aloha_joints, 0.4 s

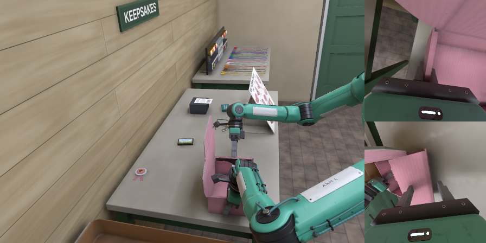R joints 42 25 -40 84 76 -89 26, 615 -102 91, -12 57 -81, 16 -80 -58, 65. L joints 66 40 -95 105 46 -74 86, 575 178 23, 32 7 -94, 21 -98 0, 9. Torso joints 670. Base. Camera 338 981 861, 39 -80 -46, -91 -40 -8
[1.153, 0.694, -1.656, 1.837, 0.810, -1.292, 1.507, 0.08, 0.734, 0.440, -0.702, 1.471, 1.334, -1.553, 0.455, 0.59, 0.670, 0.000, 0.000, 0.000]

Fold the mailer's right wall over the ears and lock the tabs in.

[1.142, 0.688, -1.665, 1.830, 0.778, -1.280, 1.519, 0.06, 0.776, 0.385, -0.786, 1.507, 1.219, -1.575, 0.563, 0.59, 0.669, 0.000, 0.000, 0.000]
